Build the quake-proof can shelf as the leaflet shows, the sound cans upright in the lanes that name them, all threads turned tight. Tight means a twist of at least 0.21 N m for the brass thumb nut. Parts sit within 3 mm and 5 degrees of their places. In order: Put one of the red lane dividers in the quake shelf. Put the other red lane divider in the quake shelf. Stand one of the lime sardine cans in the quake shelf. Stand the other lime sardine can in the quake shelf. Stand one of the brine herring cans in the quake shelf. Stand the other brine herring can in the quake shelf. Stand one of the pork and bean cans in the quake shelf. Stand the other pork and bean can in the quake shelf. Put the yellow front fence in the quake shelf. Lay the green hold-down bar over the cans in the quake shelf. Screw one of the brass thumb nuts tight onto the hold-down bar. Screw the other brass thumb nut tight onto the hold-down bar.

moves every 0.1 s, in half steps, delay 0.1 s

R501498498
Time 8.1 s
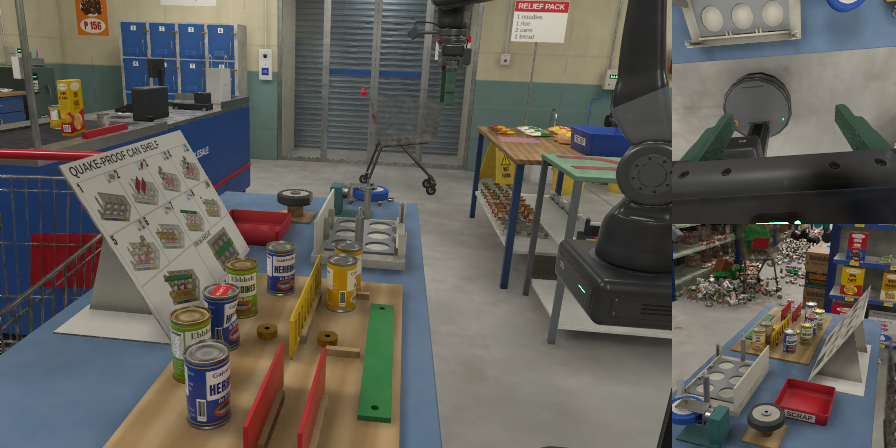C518 R565524568500600500511500599110e631440508

B502504500
B508515500
R499500496 B515529500
B521540500
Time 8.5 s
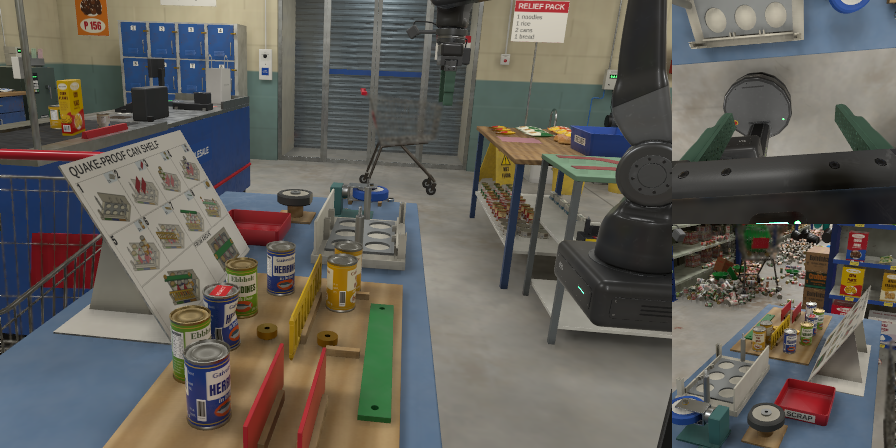C518 R562523563500600500511500599110e627440502

B524547500
B525548500
B523544500
B519535500
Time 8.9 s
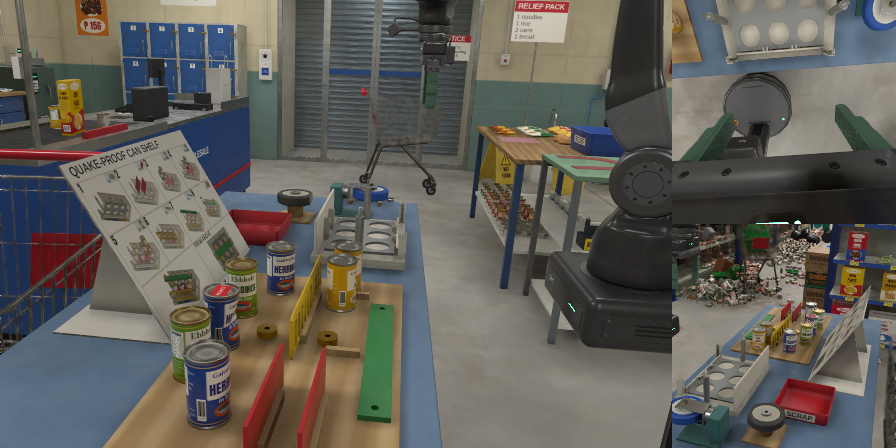C518 R549524543500600500511500599110e614440483

B512523500
B505509500
hold
hold
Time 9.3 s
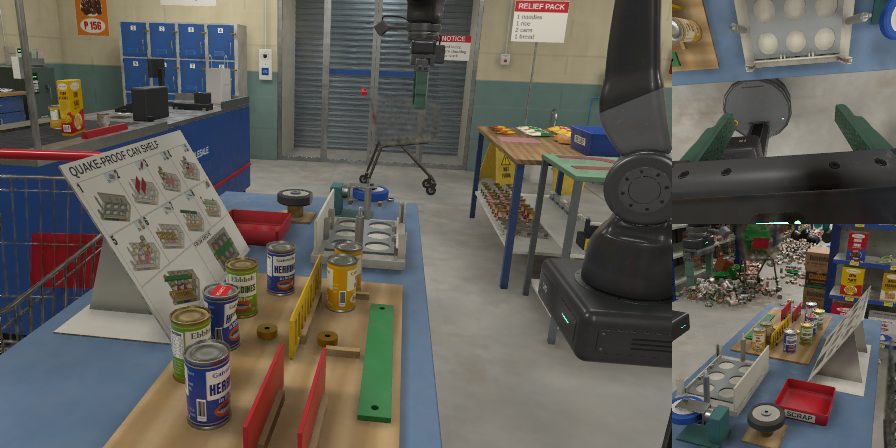C518 R545523538500600500511500599110e611440477

hold
hold
hold
hold
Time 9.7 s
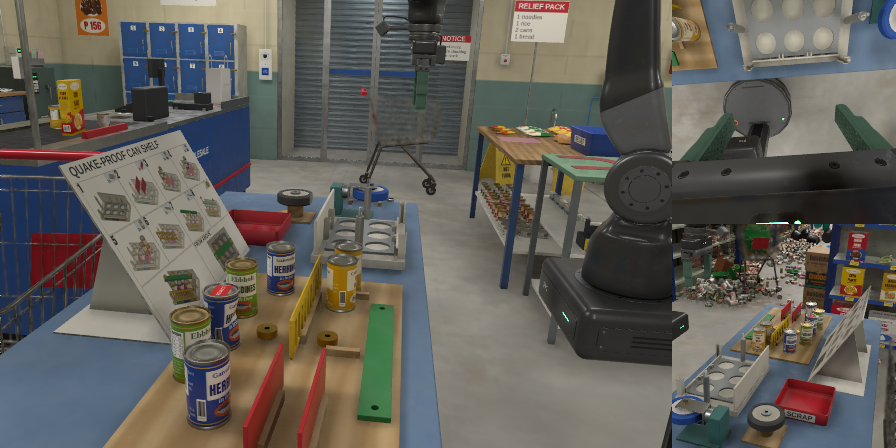C518 R545524538500600500511500599110e611440478

hold
R496506480500494500460
R488512460500488500460
R480522431500482500460
R473530408500474500500
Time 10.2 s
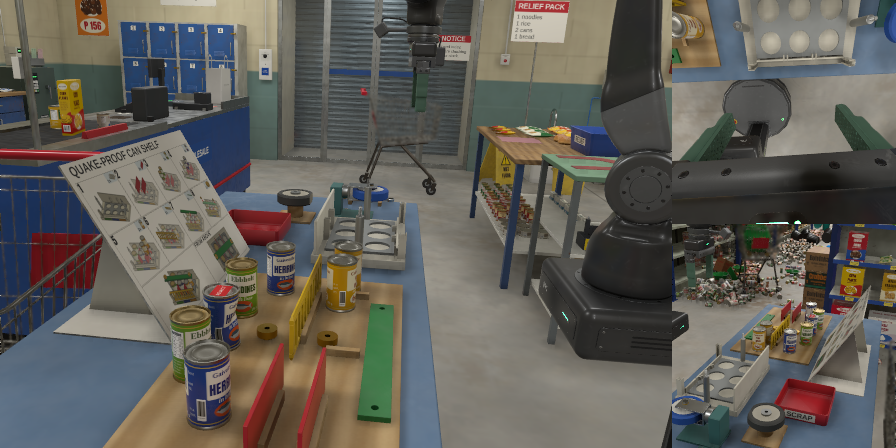C518 R542527530500600500502500600100e611439475

R468536393500470500460
R465538389500468500460
R465538387498466501472
R464538385499466502500
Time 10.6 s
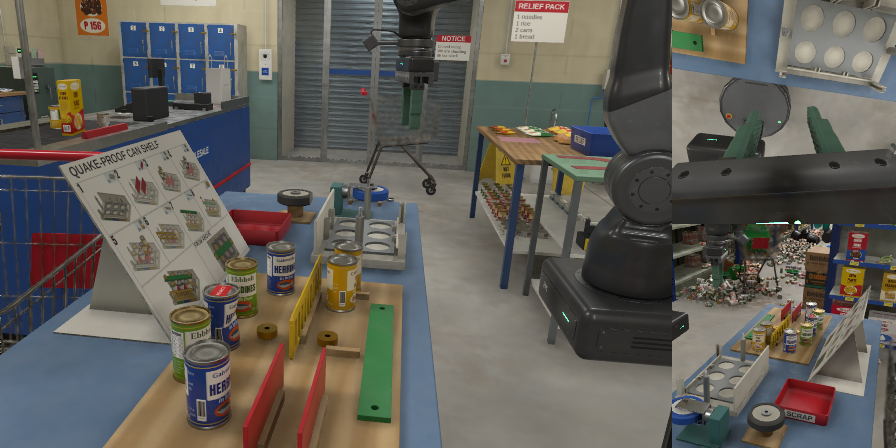C518 R536534509501600501481500598032e611439470

R466540385499466502500
R466540385498466501500
R464540385498468501500
R464540385500468500500
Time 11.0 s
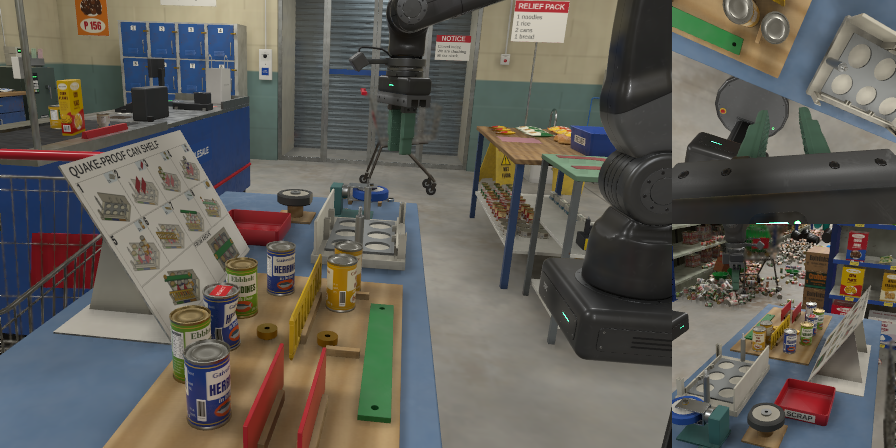C518 R528543484500600500457500590032e606440465

R465540387500466500500
R463538388498466501500
R464538385498466501500
R464540385498466501500
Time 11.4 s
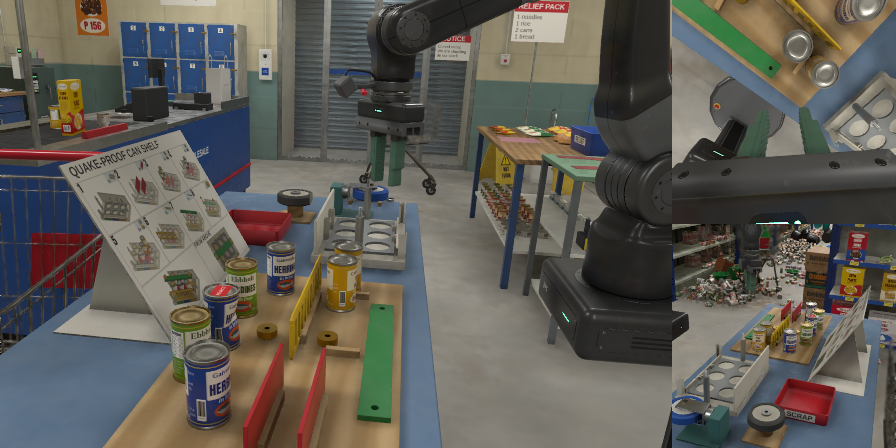C518 R519552456500600501433500574032e597443457

R465540387498468501500
R463540388498468501500
R462538386498466501500
R462538386498466501500
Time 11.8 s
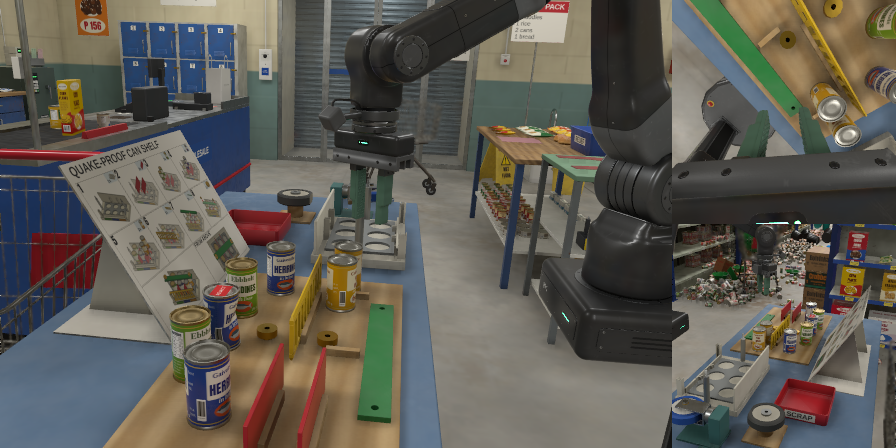C518 R513560434501600501419500558032e585449445

R465540387499466502500
R465540387499466502500
R465538387498468501500
R466538391498468501500
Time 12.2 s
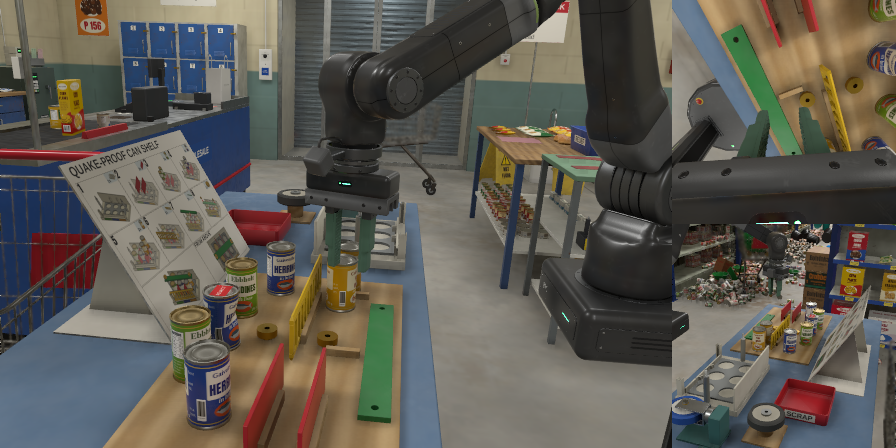C518 R505569408500600501406500535032e575459431

R469538401498470501500
R473536414498474501500
R482534445498484501500
R493530475500492500500
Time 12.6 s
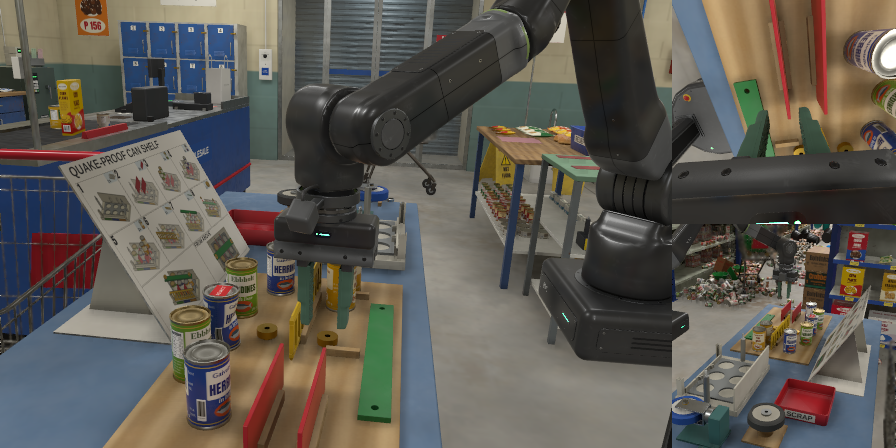C518 R498578388500600500401500515032e569469419

R498518494
hold
hold
hold
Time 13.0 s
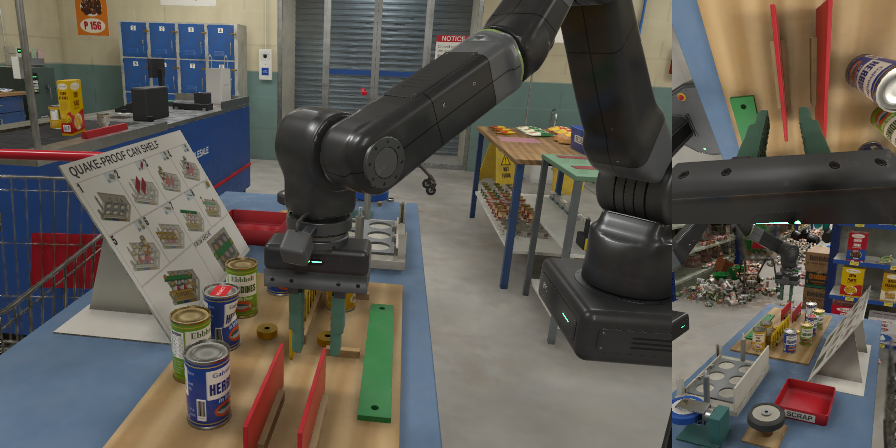C518 R497581386500600500401500513032e567471418

hold
hold
R506496505
hold
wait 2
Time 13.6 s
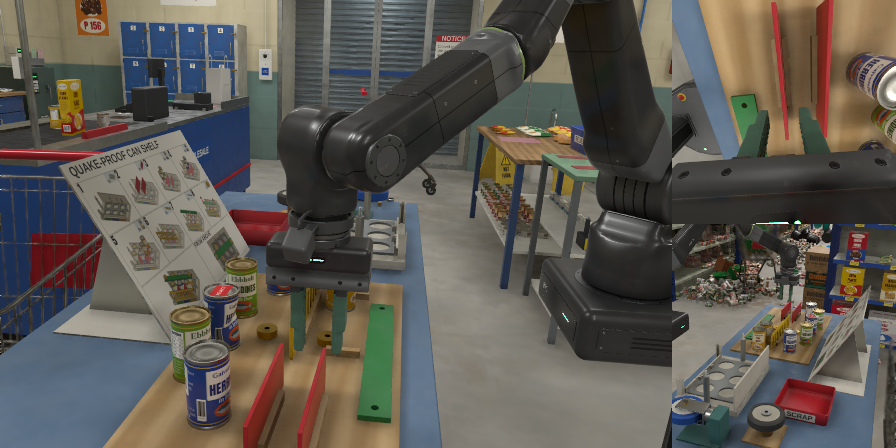C518 R498581386500600500401500513032e568471418

R500514494
R500530485
R500546485499498502500
R500552494
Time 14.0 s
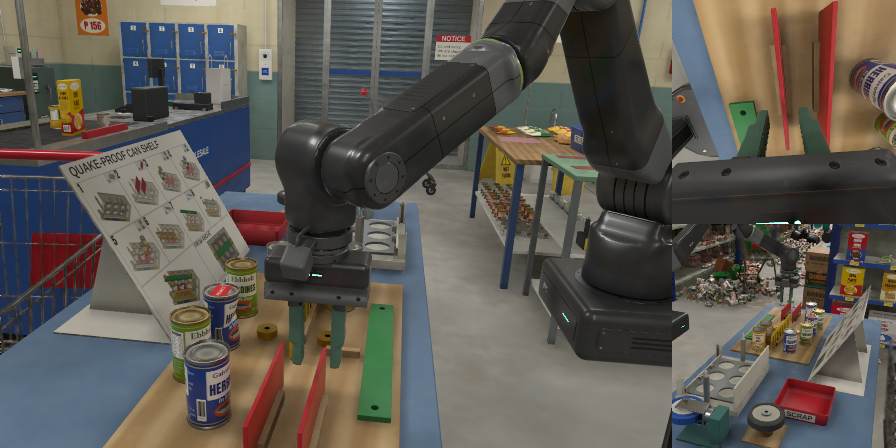C518 R497587384500600500401500512032e566474416

R502548499500500500500
R502536499500500500468
R502518501
hold
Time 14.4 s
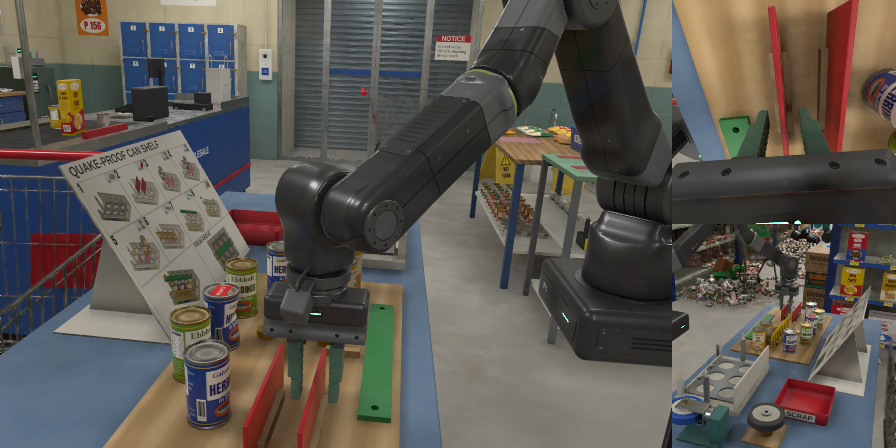C518 R497596383500600500401500512032e563478413

hold
R501498502
hold
hold
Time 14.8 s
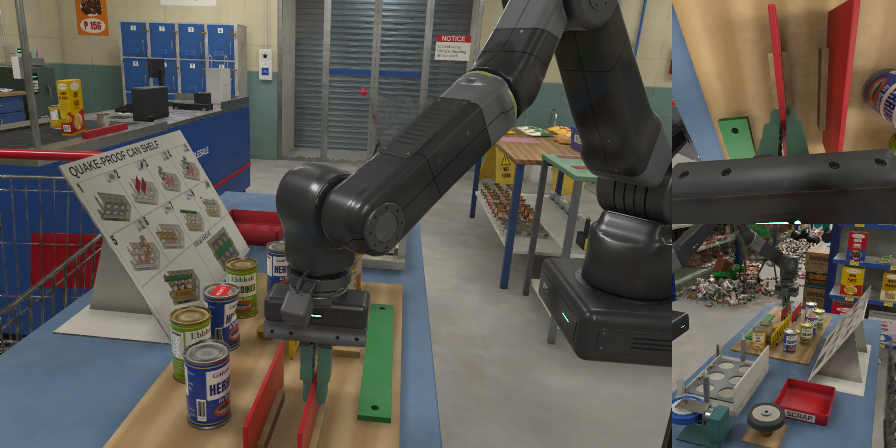C518 R497596383500600500401500512004e563478413

hold
R502478501
R503456503
R505434517500504500500
R507422539500510500500
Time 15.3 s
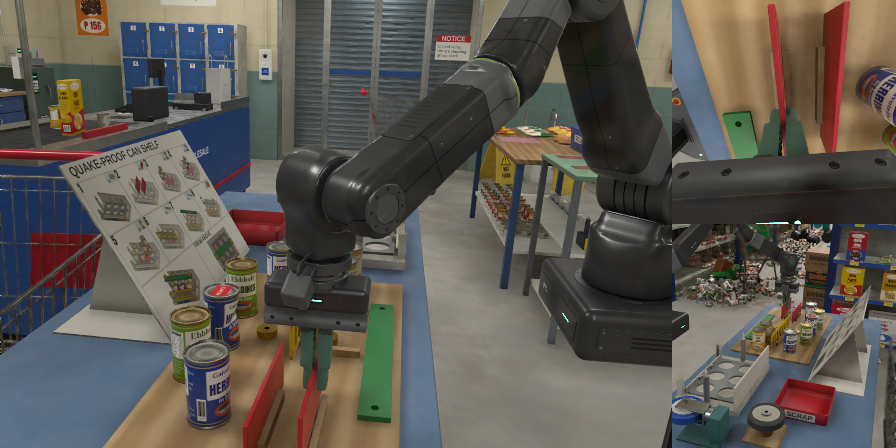C518 R498588385500600500401500513004e566474416

R513424571500518500500
R518434597500524500500
R518446611500528500500
R520458617500530500500
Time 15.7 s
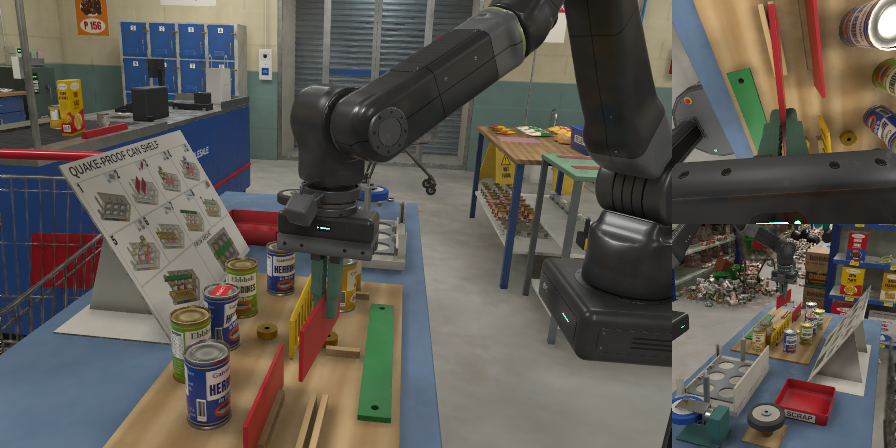C518 R500573404499600500405500530004e573461429

R520468619500530500500
R521472621502530499500
R521474621502532499500
R522478623500532500500
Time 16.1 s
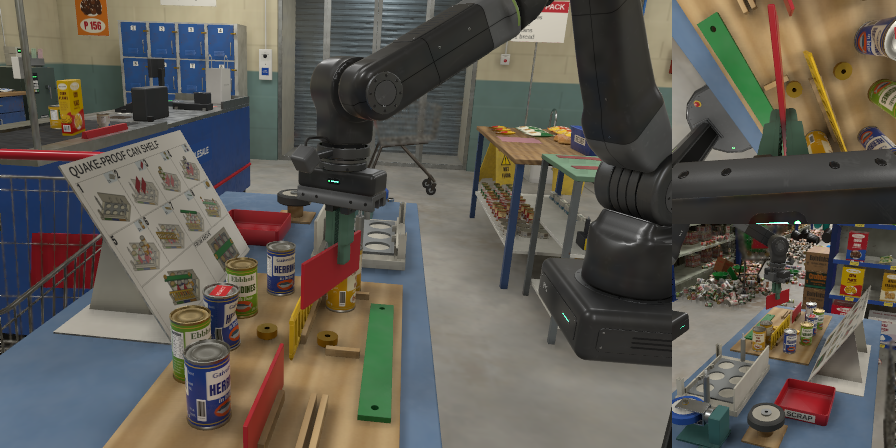C518 R504567430500600500414500552004e578453443

R522482623500532500500
R522484623500530500500
R522484623502530499500
R522486623502532499500
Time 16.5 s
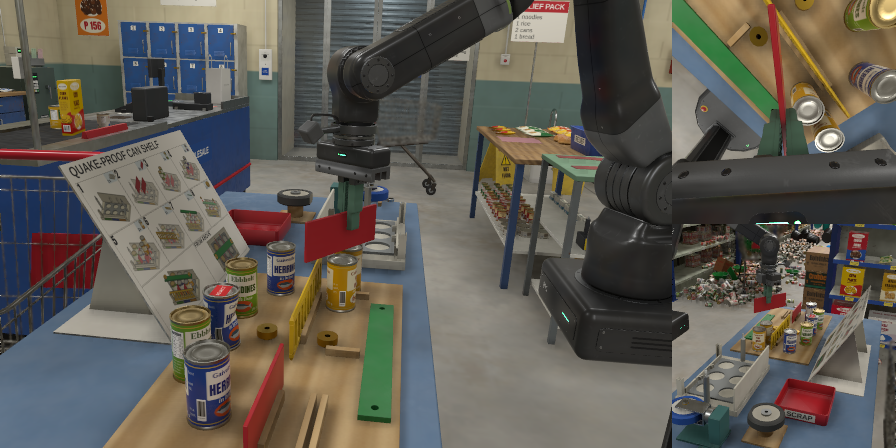C518 R509564457500600500429500570004e583449456

R522488623502532499500
R520490623500532500500
R520490623500530500500
R520492623502530499500
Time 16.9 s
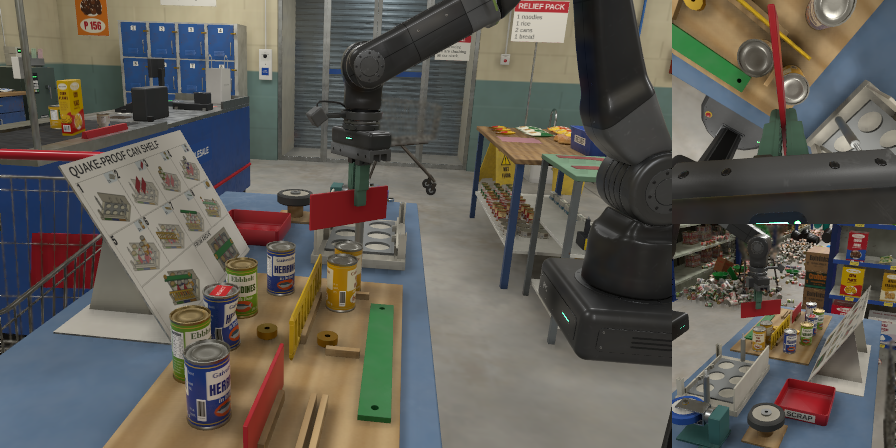C518 R513562484500600499448501585004e585447466

R522492623502532501500
R522494623502532501500
R520494623500532500500
R519496622500530500500
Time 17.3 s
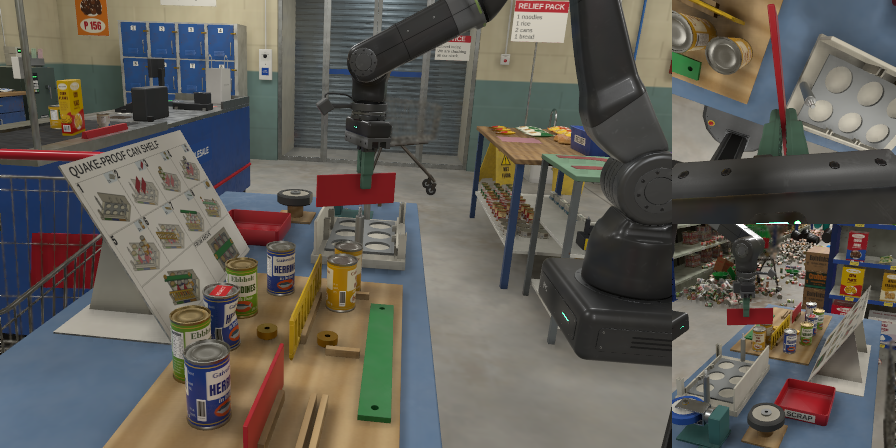C518 R517561511499600499470500595004e585448477

R519498622502530499500
R521502621502532499500
R521506621502532499500
R520510619502530499500
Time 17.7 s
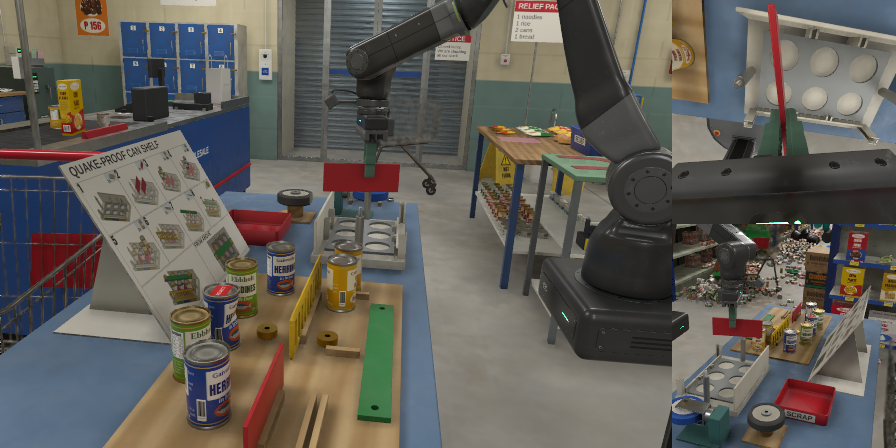C518 R521561539500600500494500600004e582452490

R519520607500528500500
R516528589500524500500
R510532555502514501500
R505530526502506501500
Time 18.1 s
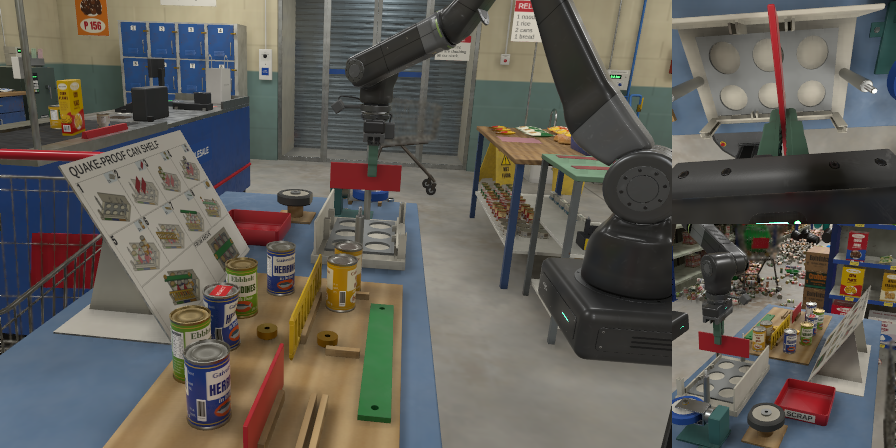C518 R524567558500600500511500599004e578458501

R504518505
hold
hold
hold
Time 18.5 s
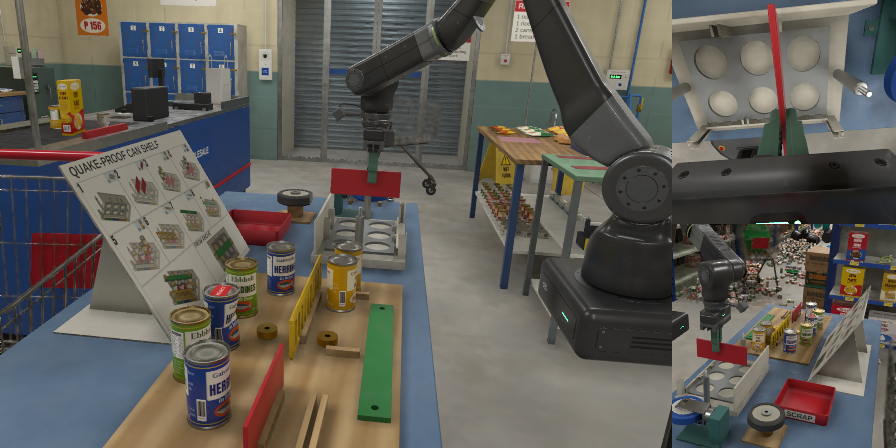C518 R524570559500600500512500599004e577459503

hold
hold
R501498496
R500498494
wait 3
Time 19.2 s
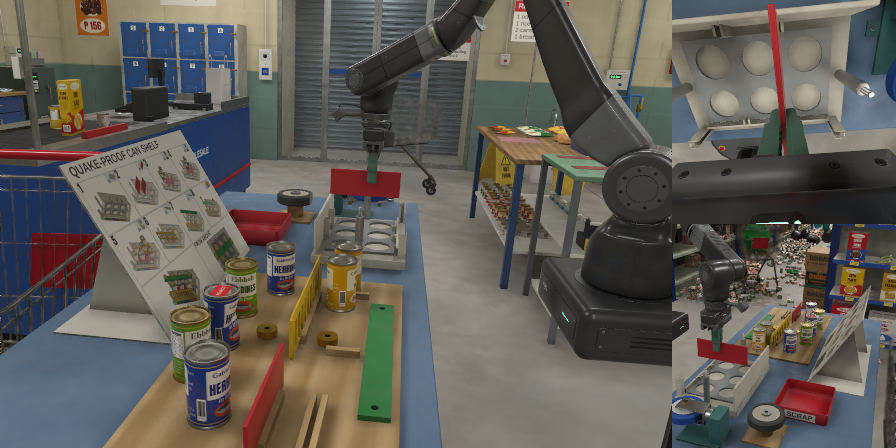C518 R524570559500600500512500599004e577459502

R501516498
R501534498
R499542498
R498540499
R498538499
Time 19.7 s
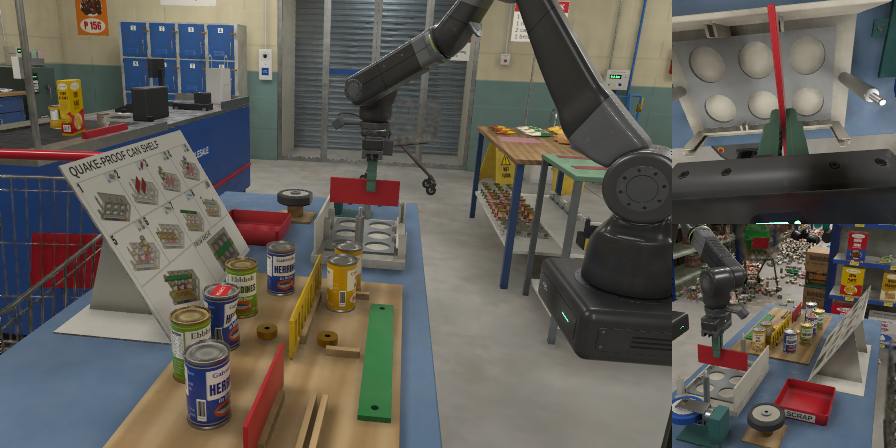C518 R523577559500600500512500599004e573463505

R499534498
R501532498
R501534498
R502532499
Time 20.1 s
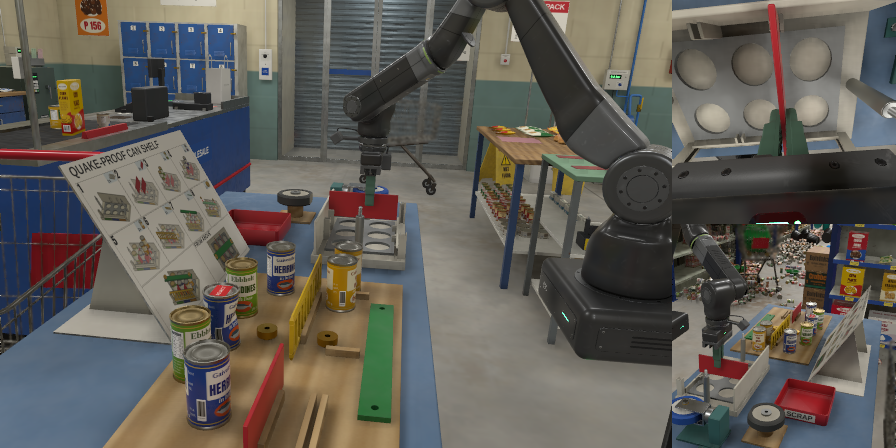C518 R523586559500600500512500599004e570466507

R502528499
R501514498
hold
hold
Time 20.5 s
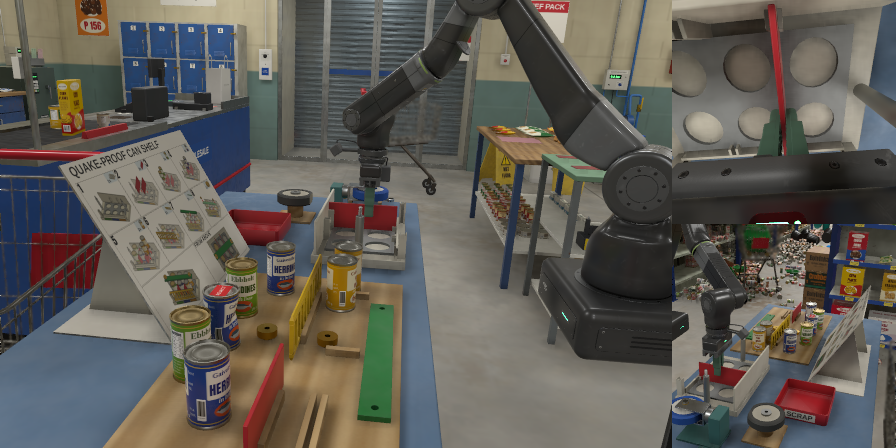C518 R523590559500600500512500599004e568468508

hold
R501500498500500500518
hold
hold
hold
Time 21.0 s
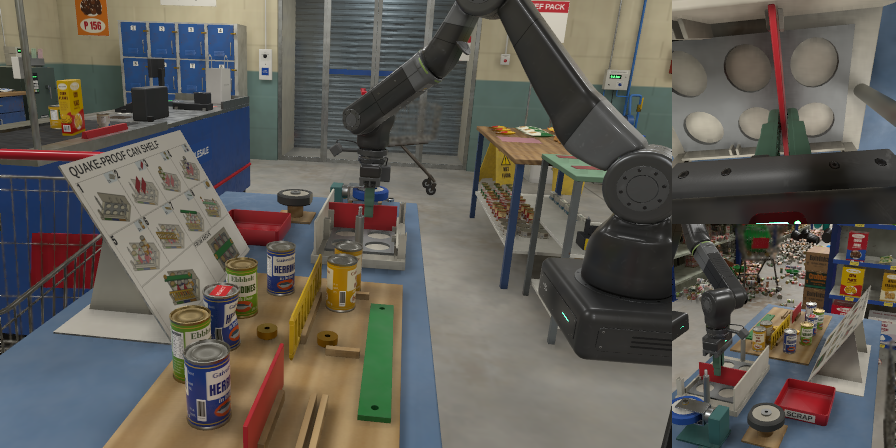C518 R523591559500600500512500599022e568468508

R502486499
R502468499
R501442496
R500416492
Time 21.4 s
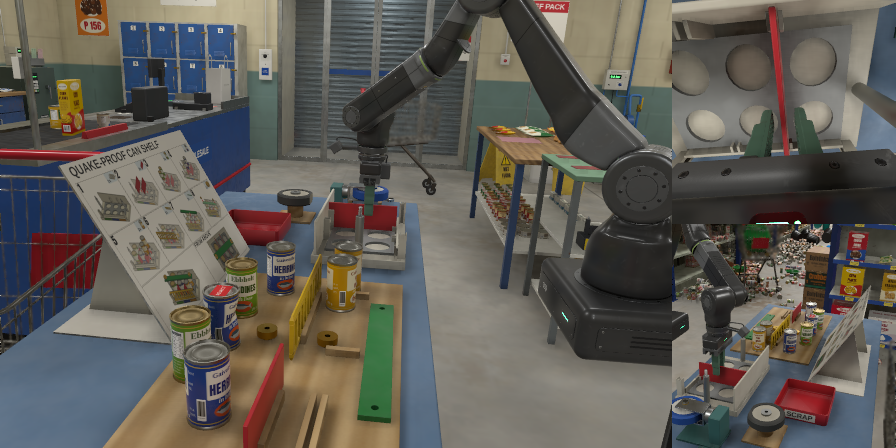C518 R523586559500600500512500599022e571465506

R498410478500496500510
R494426458500490500500
R486452431500482500500
R479476406500476500500
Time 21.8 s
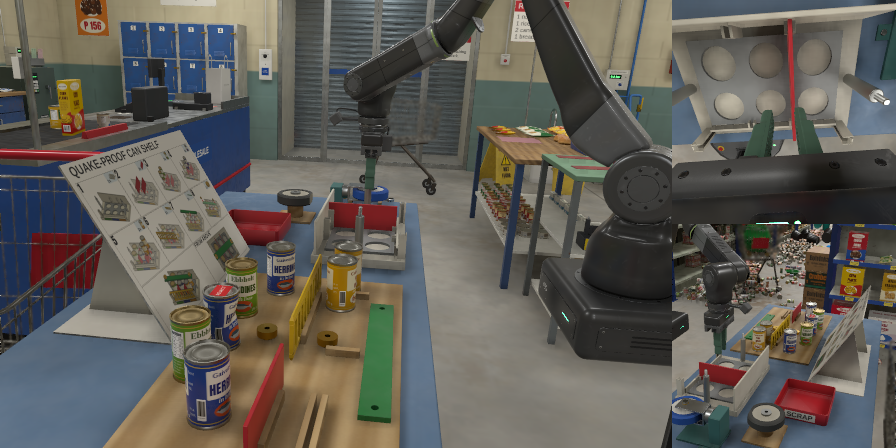C518 R522569552499600500506500600022e577457497

R476492390500472500500
R476500384500470500500
R475502380500468500500
R475502380500468500500
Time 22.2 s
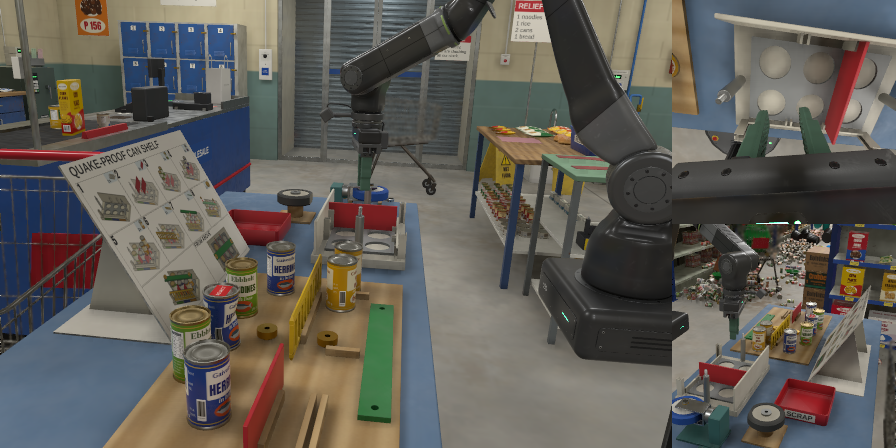C518 R516568529500600501485499599032e577453485

R476502382498470501500
R476502382498470501500
R474502383500470500500
R473504381500470500500
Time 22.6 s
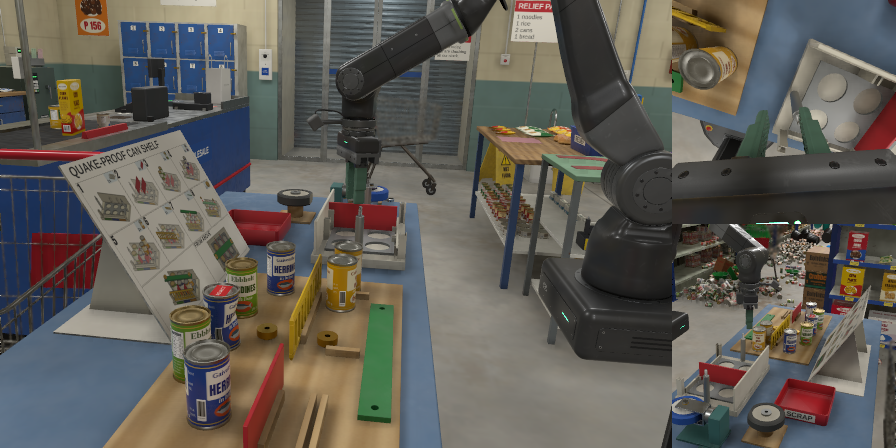C518 R511569502500600501462499592032e577452473

R474502383498470501500
R476502382498468501500
R476502382498468501500
R474504383500470500500
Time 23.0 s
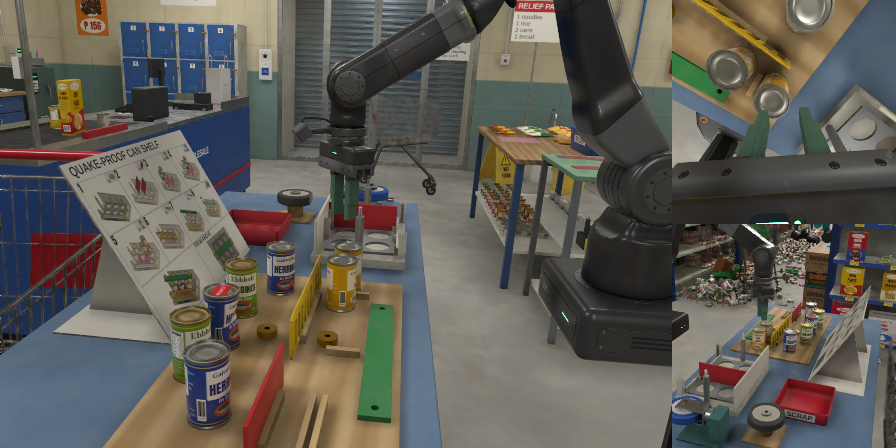C518 R505570476500600501441499581032e575453461

R474502385500470500500
R474502385498470501500
R476502384498470501500
R474502383498470501500
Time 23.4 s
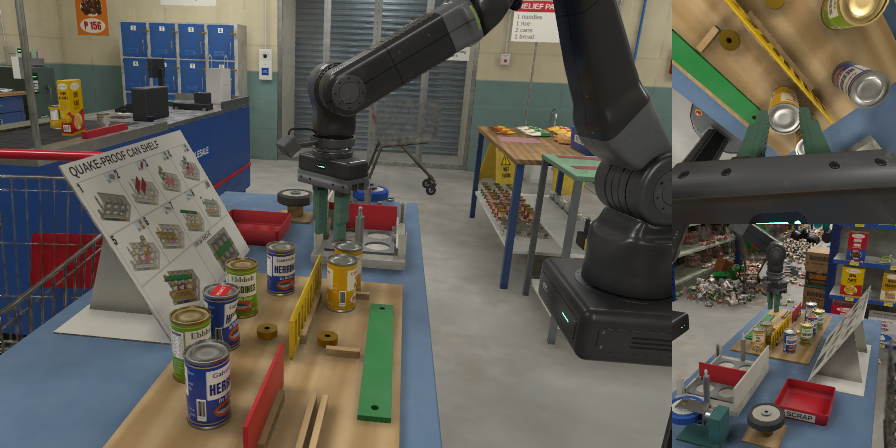C518 R499571450500600501424500565032e572456450

R474502383498468501500
R474502385500468500500
R474504385500470500500
R474504385498470501500
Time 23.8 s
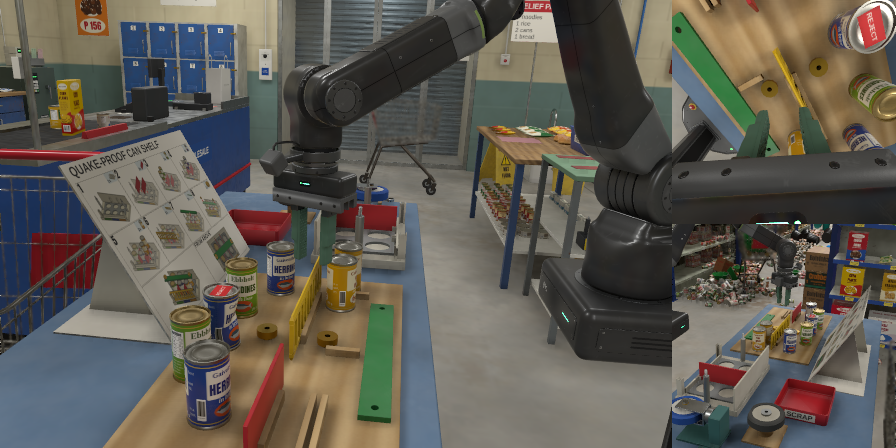C518 R493571424500600501411500545032e568462437

R474502385498470501500
R475502386498470501500
R478512396498472501500
R484526417498478501500
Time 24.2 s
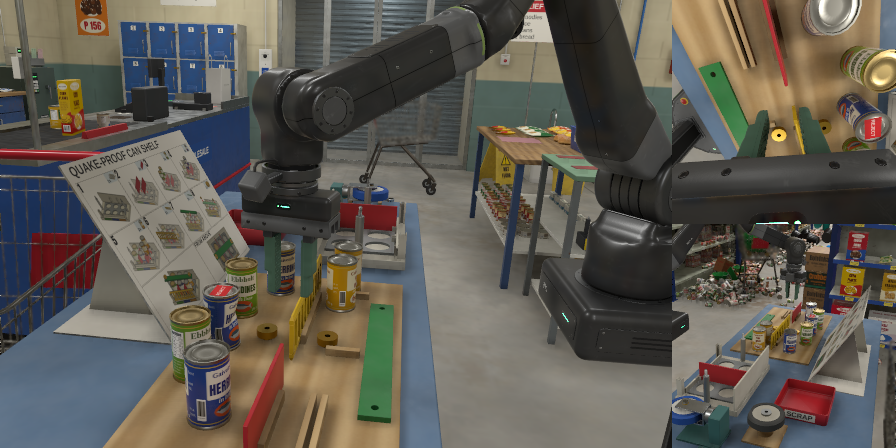C518 R487573399500600500403500524032e563471424

R490534445498486501500
R495536474500492500500
R500526494
R502512499
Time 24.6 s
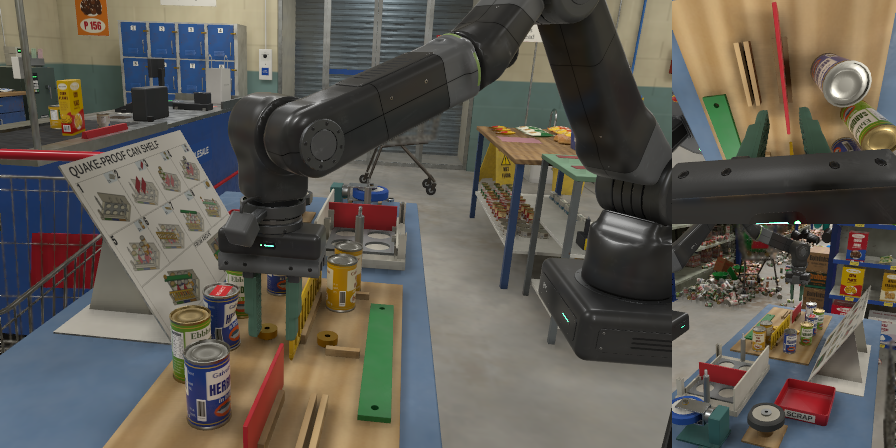C518 R485580388501600501401500514032e560478418

R502500501499500502500
hold
hold
R498514494
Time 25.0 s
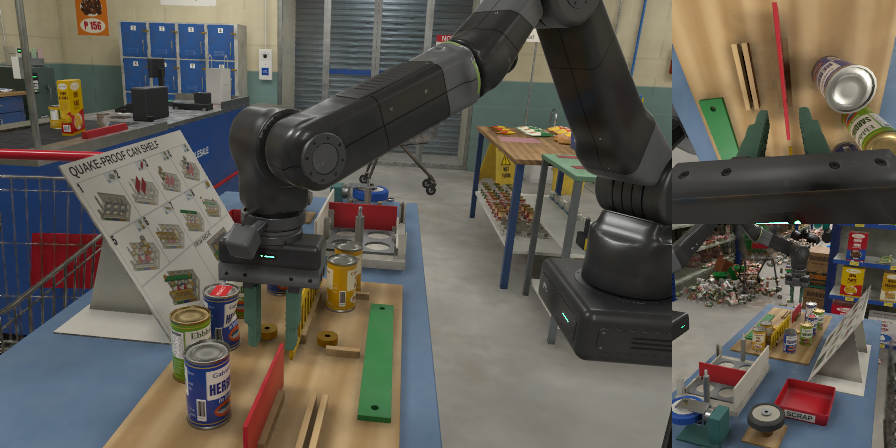C518 R485581388500600500401500514032e560478418

R495530485500498500500
R497546484
R500552492
R501550498
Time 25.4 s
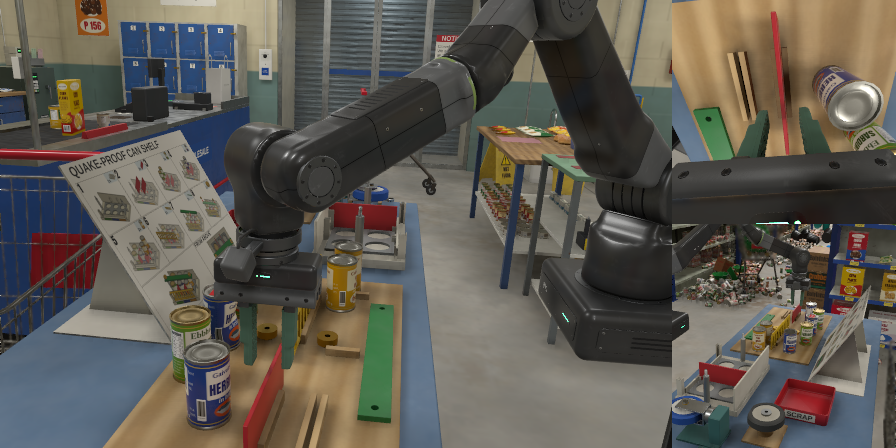C518 R484589385500600500401500513032e557484415

R502538501500500500468
R503520503
hold
hold
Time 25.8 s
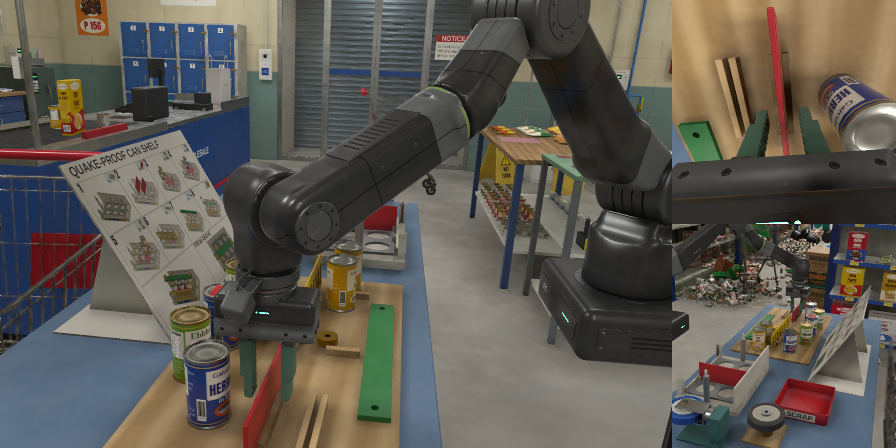C518 R484596385500600501401500513031e556486414

hold
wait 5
R501498504
R502498506
hold
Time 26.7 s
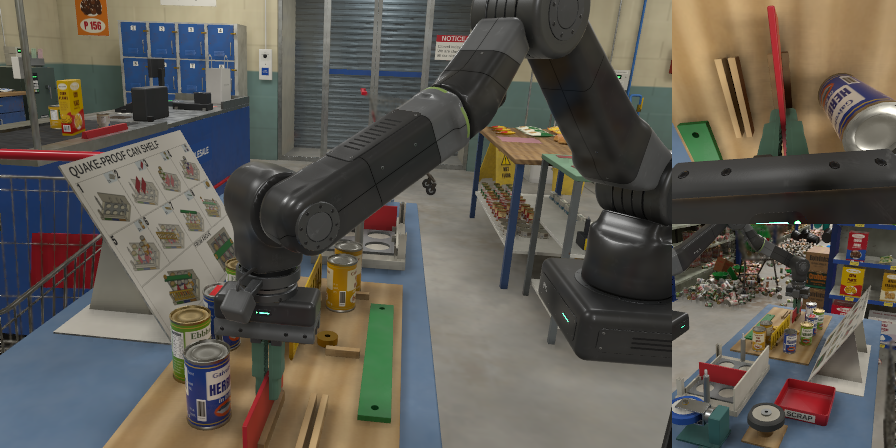C518 R484596385500600501401500513004e556486414

hold
hold
R502478501
R503454503
R506428515498504501500
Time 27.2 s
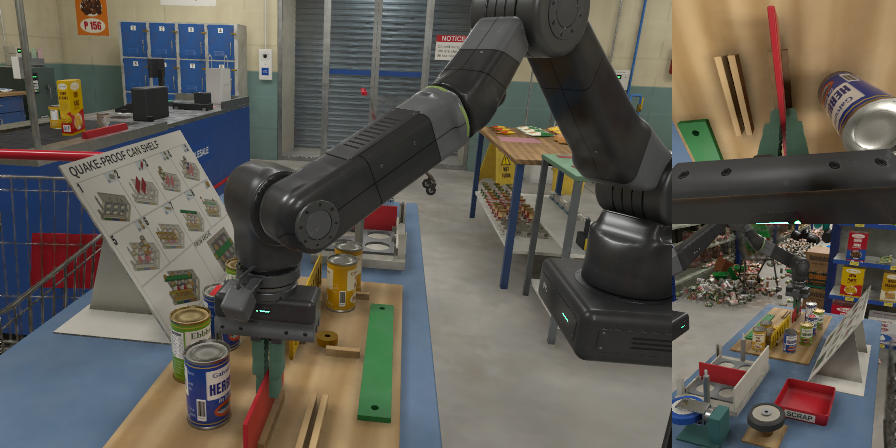C518 R484593385500600501401500513004e557484415

R510418533498508501500
R516422562500516500500
R524438589500526500500
R530456608500532500500
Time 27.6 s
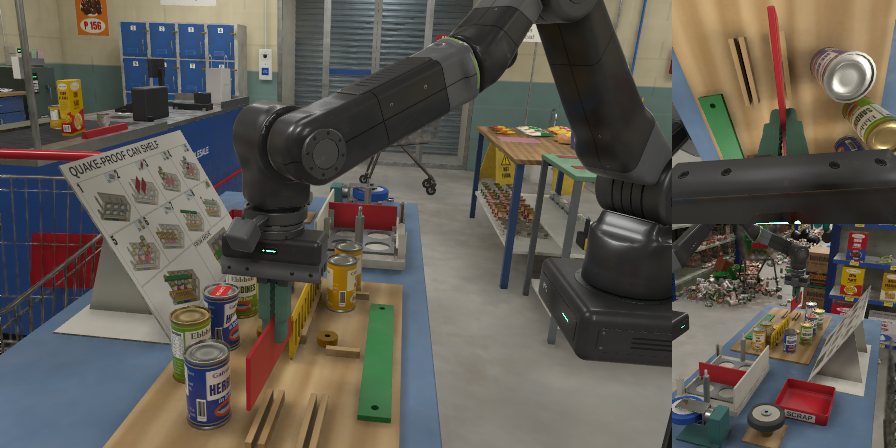C518 R486577395500600500402500522004e563471425

R533470618500534500500
R533480620502534499500
R531484620502534499500
R531486620500534500500
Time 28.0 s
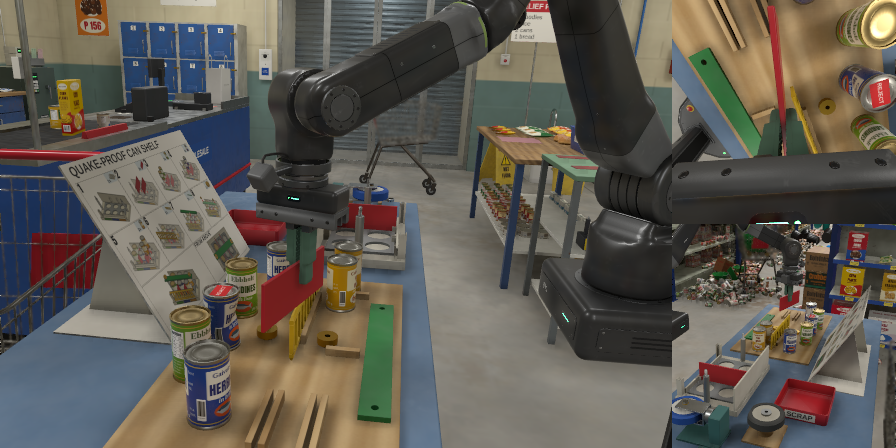C518 R493571421499600500411499546004e569460439

R532484622500534500500
R534484621500536500500
R533486620502536499500
R531486620502534499500
